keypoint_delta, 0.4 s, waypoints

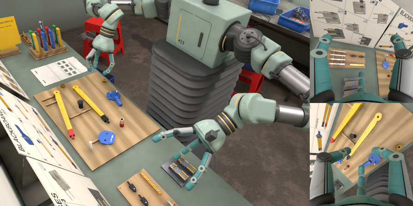R -193 623 892, -25 91 -33, 61 41 67, 59, tips 0 -37 146, 32 19 146, -33 19 147. L 108 547 386, -75 57 -34, -66 -71 26, 142, tips 0 82 147, 71 -41 147, -71 -41 147. Base. Camera 1586, 7 67 74, 100 -10 0

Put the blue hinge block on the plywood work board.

R577552416536554589583490567t500500500i500500500m500500500 L501500499500501500499501500 B500500500
